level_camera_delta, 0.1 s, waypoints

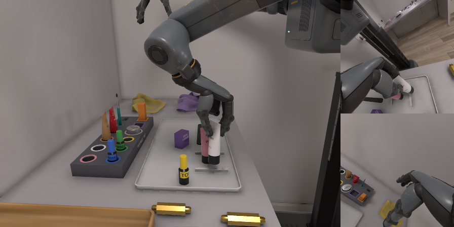R -51 -68 926, 0 100 0, -99 0 13, 96, tips 17 -13 122, 29 106 123, 6 107 125, -18 107 121. L 94 208 504, 0 100 -1, -94 -1 -34, 9, tips 17 -35 123, 25 -61 124, 6 -59 125, -13 -40 59. Camera 1108, -1 31 95, 100 4 0

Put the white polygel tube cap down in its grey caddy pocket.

R500501500 L460487515501460500491t501489497i500504499m500505498r500499498
